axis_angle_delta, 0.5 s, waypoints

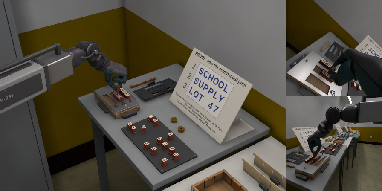R 672 273 87, 0 0 -100, 99 12 0, 0, tips 16 37 121, 16 63 122, 7 32 70, -8 28 64, -17 31 56. Base. Camera 237 -1026 963, 32 76 -56, 91 -41 -4

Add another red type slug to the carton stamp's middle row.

position: -0.9 3.3 -1.6; rotation: 0.90 0.27 0.34 0.3; thumb: 0.2 1.1 -0.4; index: 0.1 -1.1 -0.3; middle: 0.0 0.0 0.0; ring: 0.0 0.0 -0.1; little: 0.1 0.0 0.0
